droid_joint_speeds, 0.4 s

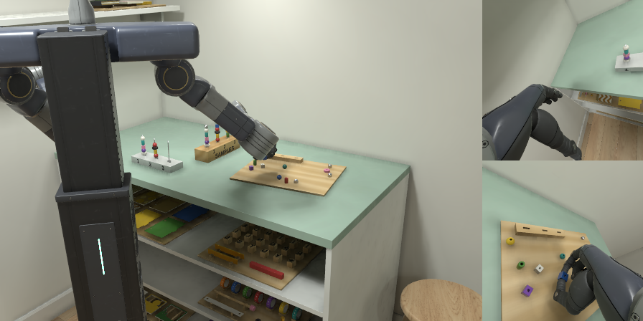R joints 88 48 -91 88 10 -82 83, 411 -529 55, 1 -3 -100, 21 -98 3, 4, tips 18 33 106, 18 58 108, 7 45 64, -10 42 57, -22 41 52. L joints -44 41 52 112 -24 -98 -24, 495 182 218, 0 0 -100, -100 0 0, 96, tips 15 12 123, 21 -106 124, 4 -106 125, -13 -107 122, -28 -104 102. Torso joints 633. Base. Camera -1185 -183 683, 92 -15 -36, -17 -99 -2

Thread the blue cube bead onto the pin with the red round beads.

[-0.24, 0.03, -0.10, 0.32, 0.05, -0.03, -0.19, 1.00, 0.000, 0.000, 0.000, 0.000, 0.000, 0.000, 0.000, 0.000, 0.000, 0.000, 0.000, 0.000, 0.000, 0.000, 0.000, 0.00, 0.00, 0.00, 0.00, 0.00, 0.00, 0.00, 0.00, 0.000, 0.000, 0.000, 0.000, 0.000, 0.000, 0.000, 0.000, 0.000, 0.000, 0.000, 0.000, 0.000, 0.000, 0.000, 0.001, 0.000, 0.000, 0.000]
